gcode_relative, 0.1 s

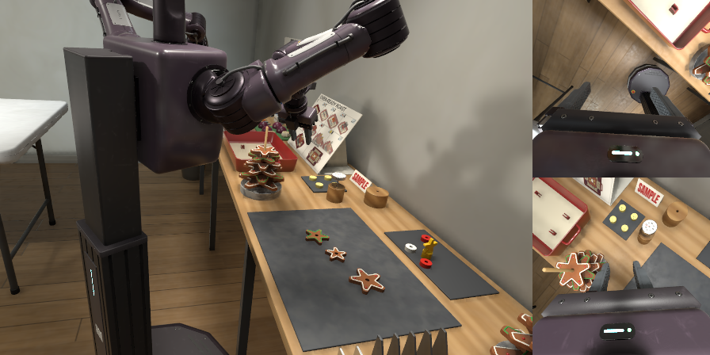R 458 -94 239, 51 13 -85, 25 -97 0, 42. L 384 403 254, 0 0 -100, 5 -100 0, 110. Base. Camera -368 -758 555, 66 64 -40, 72 -68 10

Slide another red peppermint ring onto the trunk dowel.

T1 G91 G1 X6.9 Y-22.0 Z1.0 A0.1 B-0.6 C0.7 S41.7
